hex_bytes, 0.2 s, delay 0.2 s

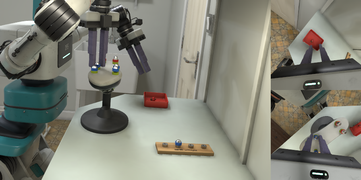R -107 230 1078, 0 100 0, 74 0 68, 28. L 62 310 1384, 49 86 -14, 62 -45 -64, 30. Base. Camera 450, 2 28 96, 100 -8 0

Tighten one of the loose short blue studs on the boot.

8008008007FE80365FC7F800800800800800800C3F800800800
